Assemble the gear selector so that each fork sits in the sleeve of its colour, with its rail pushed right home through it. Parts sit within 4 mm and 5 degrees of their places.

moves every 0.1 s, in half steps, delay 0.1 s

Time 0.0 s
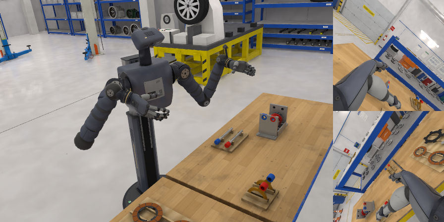C525 R487623534591521537528537411096t515488623i521606624m504606625r487607622l472604602e388668546 L606631651493521402400502507096t515512623i521394624m504394625r487393622l472396602e552696707

hold
R500496500 L500496500
R500484500e500484500 L500484500e500484500
R500470500e499470502 L500470500e498470499
R499458502e500460500 L499458502e500460500
R499450502e503452495 L499450502e507454503
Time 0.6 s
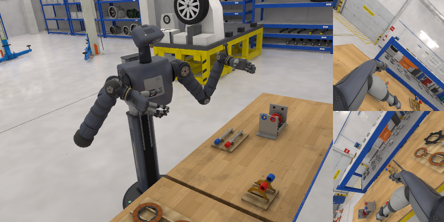C525 R487618534591521537528537411096t515488623i521606624m504606625r487607622l472604602e388665546 L606626651493521402400502507096t515512623i521394624m504394625r487393622l472396602e552692707

R500450500e503452495 L500450500e507454503
R501458498e501458498 L501458498e502458501
R500462500e499462502 L500462500e498462499
R500460500e500460500 L498460499e500460500
R500460500e500462500 L498460499e500460500
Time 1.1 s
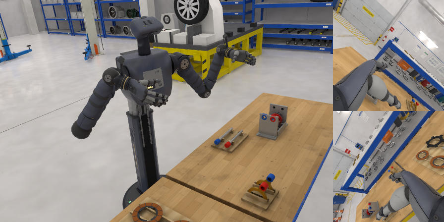C525 R487605534591521537528537411096t515488623i521606624m504606625r487607622l472604602e388652545 L606613651493521402400502507096t515512623i521394624m504394625r487393622l472396602e553680708

R500462500e499462502 L500462500e498462499
R500462500e499462502 L502462501e498462499
R498460499e499462502 L500462500e498460499
R498468499e497466505 L500468500e493464497
R500480500e497476507 L500480500e489476495
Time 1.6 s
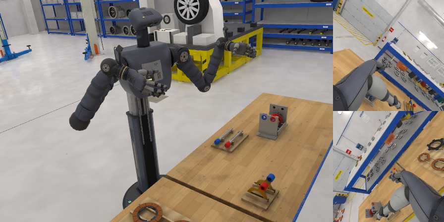C525 R487594534591521537528537411096t515488623i521606624m504606625r487607622l472604602e389641545 L606603651493521402400502507096t515512623i521394624m504394625r487393622l472396602e553669708

hold
hold
hold
hold
hold
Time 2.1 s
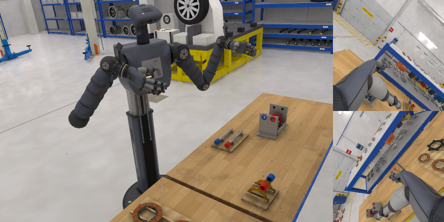C525 R487593534591521537528537411096t515488623i521606624m504606625r487607622l472604602e388638546 L606601651493521402400502507096t515512623i521394624m504394625r487393622l472396602e552666707

B500500498
B500500492
B500500482
B500500471
R496500498 L497498497 B500500462
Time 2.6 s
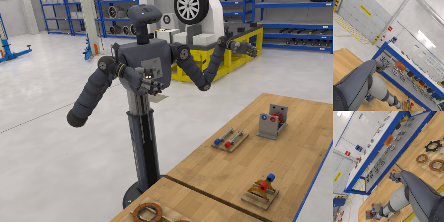C525 R483593533592521534524537410096t515488623i521606624m504606625r487607622l472604602e385638548 L606601645490521403401502511096t515512623i521394624m504394625r487393622l472396602e553666705

B500500453
B500500445
R497500501 B500500438
B500500432
L498500499 B500500428
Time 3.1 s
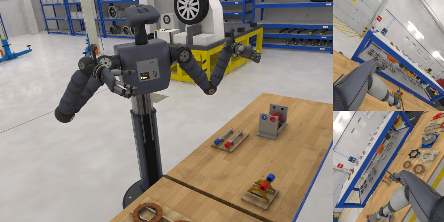C525 R456593530597521514505537407096t515488623i521606624m504606625r487607622l472604602e365638564 L599601615470521407405502531096t515512623i521394624m504394625r487393622l472396602e560666685

B500500424
B500500422
L500498500 B500500422
B500500423
B500500425
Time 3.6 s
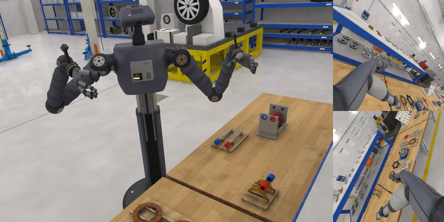C525 R419593536597521485478537410096t515488623i521606624m504606625r487607622l472604602e342638594 L580601575444521420418502558096t515512623i521394624m504394625r487393622l472396602e564666654

B500500429
B500500435
B500500441
B500500448
B500500456
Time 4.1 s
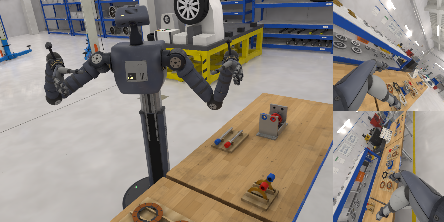C525 R389593550590521461456537418096t515488623i521606624m504606625r487607622l472604602e329638627 L555601546425521437436502577096t515512623i521394624m504394625r487393622l472396602e559666626

L502500501 B500500466
R503500499 L504500502 B500500476
B500500486
R503498499 L504502502 B501500495
R503498499 B509500500
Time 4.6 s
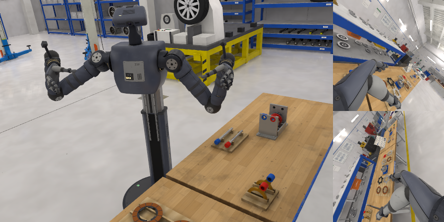C525 R378593557585521452448537423096t515488623i521606624m504606625r487607622l472604602e326638642 L543601537419521445444502583096t515512623i521394624m504394625r487393622l472396602e554666614

B521500501
B533500501
B543500501
B552500501
B558500501
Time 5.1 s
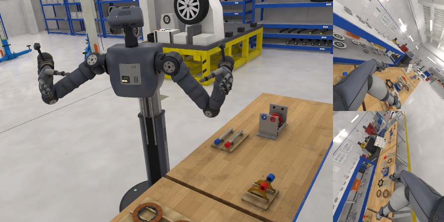C525 R374593541585521452448537423096t515488623i521606624m504606625r487607622l472604602e322638629 L539601522420521444443502582096t515512623i521394624m504394625r487393622l472396602e550666602

B561500501
B562500502
B559500502
B554500501
B547500501
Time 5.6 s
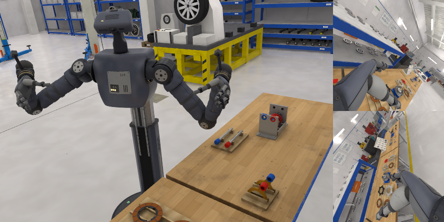C525 R364593508586521453448537423096t515488623i521606624m504606625r487607622l472604602e312638596 L530601489420521444443502582096t515512623i521394624m504394625r487393622l472396602e540666570

B537500501
B525500500
B512500500
L502496510 B503500505
B499500517
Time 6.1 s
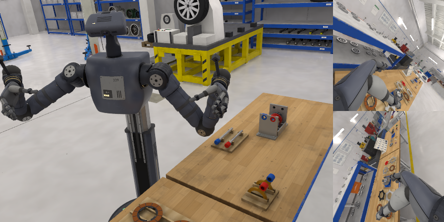C525 R360593493586521453449537423096t515488623i521606624m504606625r487607622l472604602e307638579 L525601475420521444443502582096t515512623i521394624m504394625r487393622l472396602e535666553

B499500534
R503500497 L504502500 B500500549
R503502493 B501500560
R504502495 B500500565
B500500565
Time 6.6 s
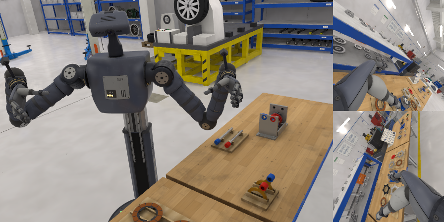C525 R379593482592521468462537415096t515488623i521606624m504606625r487607622l472604602e311638561 L545601493431521431430502571096t515512623i521394624m504394625r487393622l472396602e541666568

B500500561
B500500552
B500500539
R496500498 B500500524
hold
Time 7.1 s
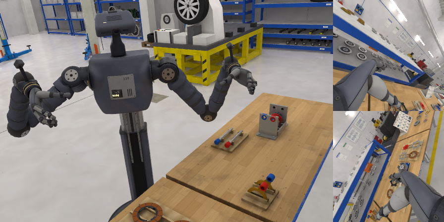C525 R403593473597521487480537409096t515488623i521606624m504606625r487607622l472604602e322638534 L564601516445521419417502556096t515512623i521394624m504394625r487393622l472396602e544666591

R495500502 L496498498
hold
hold
hold
hold
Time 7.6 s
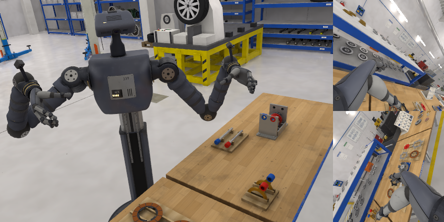C525 R403593473597521487480537409096t515488623i521606624m504606625r487607622l472604602e323638533 L563601517446521419417502556096t515512623i521394624m504394625r487393622l472396602e544666592

hold
hold
hold
Lr500504501
Li501500500m501500500r500524499l501512505
Li502500500m502500500r501558481l504543504
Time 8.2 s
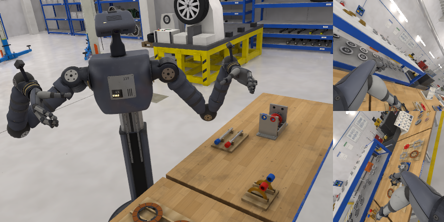C525 R403593473597521487480537409096t515488623i521606624m504606625r487607622l472604602e323638533 L563601517446521419417502556096t515512623i521394624m504394625r487394622l472396602e544666592

Lr502560455l507563481
Li502500500r503539450l506551456
Ll503523458
Lr501501488l500502475
Ll500499494
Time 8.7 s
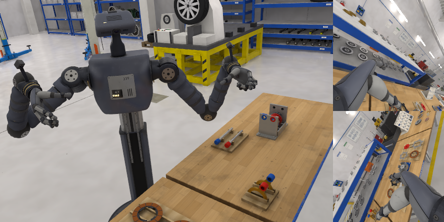C525 R403593473597521487480537409096t515488623i521606624m504606625r487607622l472604602e323638533 L564601517446521419417502556096t515512623i524395624m506394625r490460573l479463569e544666592

Lr500499496l500499496
L499500497501502498500
L497502492502504496500
L493506486501506494500e502500490
L491508481502510490500e502500481
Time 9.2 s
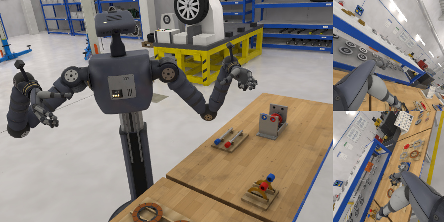C525 R403593473597521487480537409096t515488623i521606624m504606625r487607622l472604602e323638533 L563601516445522420418503557096t515512623i524395624m506394625r490460567l478461560e545665592

L488512473504514486500e506496478
L485512466504518482500e508494477
L481516460505522480500e511494472
L476516456505526476500e512492468
L472520452505528471500e513490467
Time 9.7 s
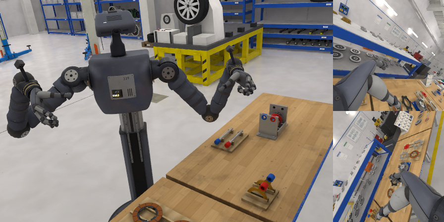C525 R403593473597521487480537409096t515488623i521606624m504606625r487607622l472604602e323638533 L559605508437533429429512569096t515512623i524395624m506394625r490460567l478461560e547665586

L469522448504530469500e512488464
L465524446503534466500e514486460
L462526445501538461500e516484457
L458528443500540458500e516480457
L458530443499542455500e516476457
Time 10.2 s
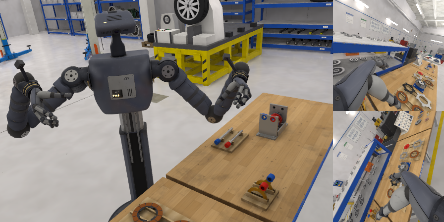C525 R403593473597521487480537409096t515488623i521606624m504606625r487607622l472604602e323638533 L549612494433556452461528588096t515512623i524395624m506394625r490460567l478461560e550661575

L457534445497544454500e515474454
L457536449496548452500e515472454
L459538450494550451500e516468457
L465542453492552450500e515466458
L469546457492552450500e516464461
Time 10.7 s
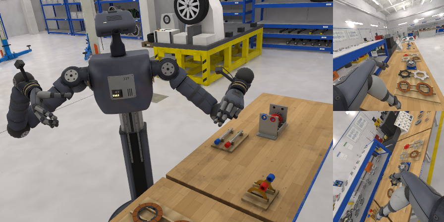C525 R403593473597521487480537409096t515488623i521606624m504606625r487607622l472604602e323638533 L538623480448583477517536592096t515512623i524395624m506394625r490460567l478461560e555653562

L476546462492554450500e515462463
L484548468491556452500e514460465
L491550472491556454500e514458469
L500550476492558456500e514458474
L511550481493558459500e515456476
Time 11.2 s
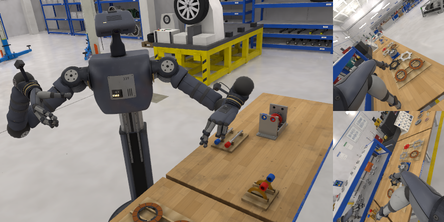C525 R403593473597521487480537409096t515488623i521606624m504606625r487607622l472604602e323638533 L533637471483598489574520564096t515512623i524395624m506394625r490460567l478461560e559642552

L520550485494556462500e514456480
L529548489496554465500e514456484
L536546494498552471500e513458486
L542544500499548473500e513460491
L548542505500546476500e511462494
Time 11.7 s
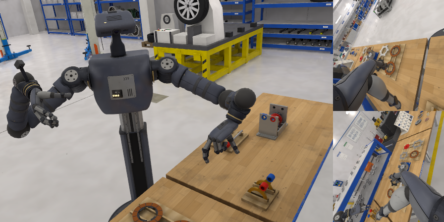C525 R403593473597521487480537409096t515488623i521606624m504606625r487607622l472604602e323638533 L541651467511598486598491515096t515512623i524395624m506394625r490460567l478461560e563629546

L553538509503544479500e511462496
L558534514504542482500e511462496
L560530517505538485500e509468500
L561524521505536489500e509470500
L561520521505532489500e509470504
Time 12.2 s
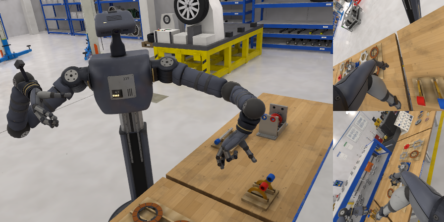C525 R403593473597521487480537409096t515488623i521606624m504606625r487607622l472604602e323638533 L557661469523595481593473475096t515512623i524395624m506394625r490460567l478461560e566619545

L560518523504528491500e509472504
L556514526505526494500e507478503
L552510526506524496500e505482504
L548508525506520496500e505480504
L545506523504516495500e505484503
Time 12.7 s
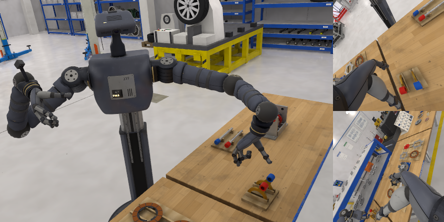C525 R403593473597521487480537409096t515488623i521606624m504606625r487607622l472604602e323638533 L573666476524595479580469449096t515512623i524395624m506394625r490460567l478461560e568613546

L539504520503514497500e504486506
L531504519503512499500e504488506
L526502516503510499500e503492503
L518500513503506499500e502496501
L512500508503504499500e500498500
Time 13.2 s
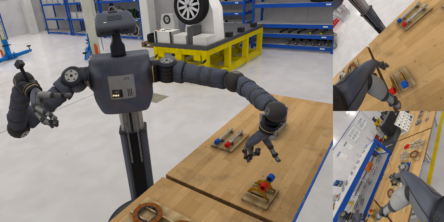C525 R403593473597521487480537409096t515488623i521606624m504606625r487607622l472604602e323638533 L583667481523595479572469438096t515512623i524395624m506394625r490460567l478461560e569609547

Le499498502
hold
L500498500
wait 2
L505518498t500493501i500510501m500507500
L511538494t500488501i500515501m500512500
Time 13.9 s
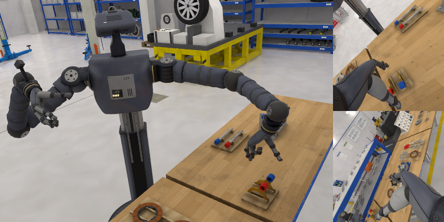C525 R403593473597521487480537409096t515488623i521606624m504606625r487607622l472604602e323638533 L585667482523595480571469436096t515512623i524395624m506394625r490460567l478461560e569608548

L516550494500498500500t500488501i500514500m500512500
L517552492t500487500i500511500m500512500
L514546493t500488500i500512500m500512500
L510540493t500487500i500513500m500512500
L509532495498500499500t500487500i500511500m500512500
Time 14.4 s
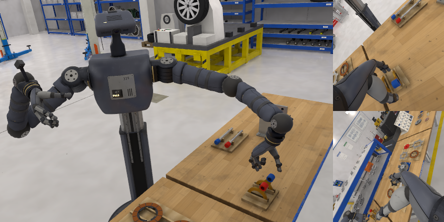C525 R403593473597521487480537409096t515488623i521606624m504606625r487607622l472604602e323638533 L589680480523595480572469437066t515494624i524415625m506411625r490460567l478461560e566613542

L508528497t500490500i500505500m500510500
L506524496t500497500i500502500m500505500
L504520495t500498500i500501500m500503500
L503512497t500499500i500503500r500500499l501500499
Lt500491499i499505499m500505499r500500497l501500498
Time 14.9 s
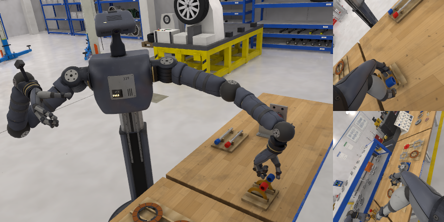C525 R403593473597521487480537409096t515488623i521606624m504606625r487607622l472604602e323638533 L591687479523595479572469437043t515482624i524425625m506424625r490460567l478461560e562617538

Lt500497500i500501500m500502500r500500499l501500500
Lt500501500i500498500m501500500r500500501
Ll500500501
hold
Lt500501500m500499500
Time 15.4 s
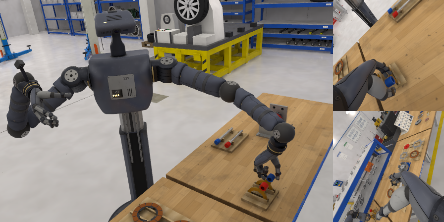C525 R403593473597521487480537409096t515488623i521606624m504606625r487607622l472604602e323638533 L591688479523595479571469437039t515480624i524426625m506426625r490460566l479461560e562617538

hold
Lt500495500i500504500m500504500
Li500505500m500505500
Lt500495500m500505500
Lt500496500i500505500m500505500
Lt500496500i500505500m499500500
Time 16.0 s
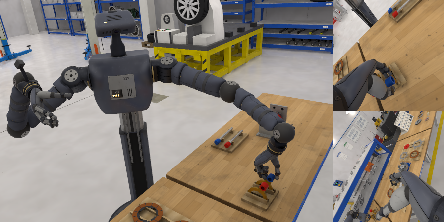C525 R403593473597521487480537409096t515488623i521606624m504606625r487607622l472604602e323638533 L591688479523595479571469437030t515476624i524431625m507430625r490460566l479461560e562617538

Lt500496500i500505500m500499500
Lt500496500i500505500
Lt500499500i500501500m500502500
Lt501494498i499503499m500505499r500500498l500500499
Lt501488497i499505498m500507498r500500497l500500497
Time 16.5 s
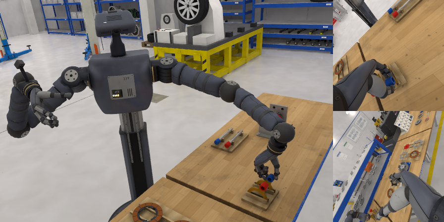C525 R403593473597521487480537409096t515488623i521606624m504606625r487607622l472604602e323638533 L591688479523595479571469437025t515473625i524435626m506431625r490460566l479461560e562617538

L500500500t501486496i499507498m500507498l501500497
Lt501486496i499507498r500500497
L500496500r500500497l501499497
L500482500
L500466500r500500497
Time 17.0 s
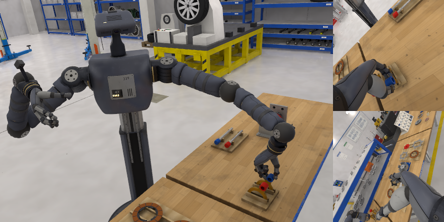C525 R403593473597521487480537409096t515488623i521606624m504606625r487607622l472604602e323638533 L591687479523595480572469437022t515471624i523435625m507434625r490460562l479460555e562617538

L500452500i499508498r500500497l500500498
L499442502
L499428502t502488497r500499497l500500498e514464509
L498416499
L500416500
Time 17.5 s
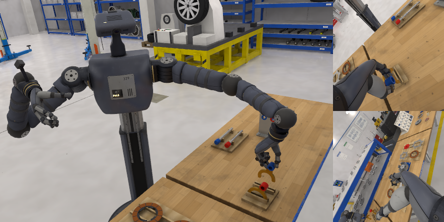C525 R403593473597521487480537409096t515488623i521606624m504606625r487607622l472604602e323638533 L591671479523595479571469437022t515471624i523434626m507434625r491459558l479460553e565611541

L500424500i499509497r499499499l500499499
L499442502
L499460502
L500480500r500499499l500499499
hold
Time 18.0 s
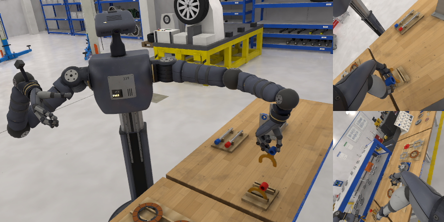C525 R403593473597521487480537409096t515488623i521606624m504606625r487607622l472604602e323638533 L591655479523595479571469438022t515471624i524435625m507434625r490458557l479459551e567604542

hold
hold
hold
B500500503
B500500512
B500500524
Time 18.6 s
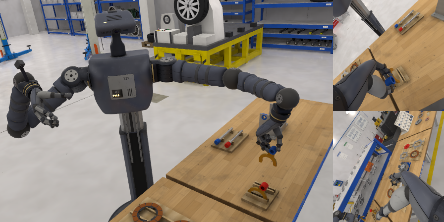C525 R404593473597521488481537409096t515488623i521606624m504606625r487607622l472604602e323638533 L591655480524595479572469438022t515471624i524435625m507434625r490458556l478458551e566604542

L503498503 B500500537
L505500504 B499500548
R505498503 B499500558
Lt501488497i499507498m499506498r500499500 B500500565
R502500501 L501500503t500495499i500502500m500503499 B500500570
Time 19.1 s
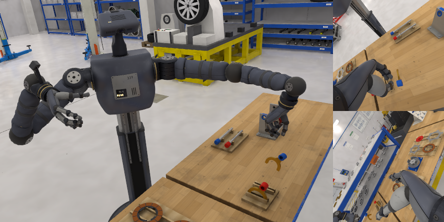C525 R426593470598521505497537407096t515488623i521606624m504606625r487607622l472604602e334638516 L609655509527595484582469451005t517460621i523443623m506438623r490458556l478458551e573604563

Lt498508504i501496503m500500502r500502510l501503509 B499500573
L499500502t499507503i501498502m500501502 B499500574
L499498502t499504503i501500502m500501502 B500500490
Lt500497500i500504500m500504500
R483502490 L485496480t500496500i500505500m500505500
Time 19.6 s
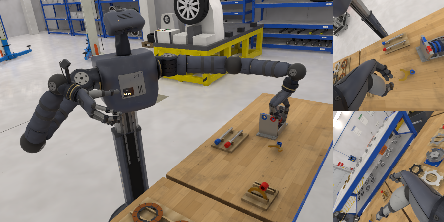C525 R447592471596522519510536407096t515488623i521606624m504606625r487607622l472604602e354638496 L623656537528595487588469464009t515465624i524441626m506440625r490460565l479461559e577604594

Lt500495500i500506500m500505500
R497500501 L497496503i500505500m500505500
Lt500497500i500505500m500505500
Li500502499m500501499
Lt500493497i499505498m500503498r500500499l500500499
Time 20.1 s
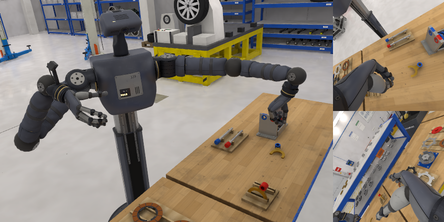C525 R442593470596521517508537407096t515488623i521606624m504606625r487607622l472604602e347638502 L619655531529595487587469462000t515459624i524448626m506448625r490459566l479461560e577604583

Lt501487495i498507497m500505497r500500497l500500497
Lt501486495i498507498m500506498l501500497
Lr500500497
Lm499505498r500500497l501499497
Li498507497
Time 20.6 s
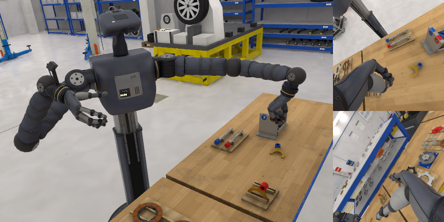C525 R441593469596521517508537407096t515488623i521606624m504606625r487607622l472604602e347638502 L619655531529595487587469462000t515456623i524450625m507449625r490460562l479461557e577604584

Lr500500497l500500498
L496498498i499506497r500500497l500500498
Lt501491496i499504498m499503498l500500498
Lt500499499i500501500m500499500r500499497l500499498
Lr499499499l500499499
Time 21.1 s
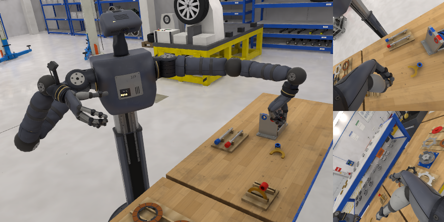C525 R441593469596521517508537407096t515488623i521606624m504606625r487607622l472604602e347638502 L619655531529595487587469462000t515456623i524450625m505449624r490460558l479460553e577604584

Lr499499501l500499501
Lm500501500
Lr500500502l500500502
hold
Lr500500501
